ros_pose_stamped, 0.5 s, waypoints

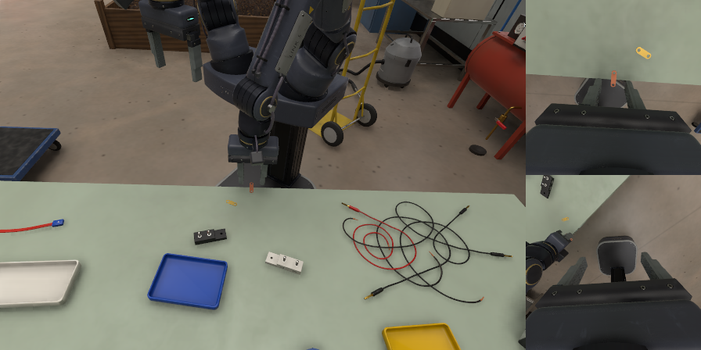R 445 20 263, 0 0 -100, 3 -100 0, 99. L 431 216 30, 0 0 -100, 57 -82 0, 42. Camera 830 495 525, -61 -38 -70, -57 82 5
right_pose: {position: {x: 0.4449, y: 0.0200, z: 0.2630}, orientation: {x: 1.000, y: 0.013, z: -0.002, w: 0.001}}
right_gripper: {position: 0.0989}
left_pose: {position: {x: 0.4307, y: 0.2162, z: 0.0304}, orientation: {x: 0.954, y: 0.299, z: 0.001, w: 0.002}}
left_gripper: {position: 0.0419}

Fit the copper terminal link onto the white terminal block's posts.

right_pose: {position: {x: 0.4375, y: 0.0755, z: 0.2103}, orientation: {x: 0.996, y: 0.093, z: -0.002, w: -0.001}}
right_gripper: {position: 0.0187}
left_pose: {position: {x: 0.4501, y: 0.2538, z: 0.0695}, orientation: {x: 0.984, y: 0.162, z: 0.058, w: 0.045}}
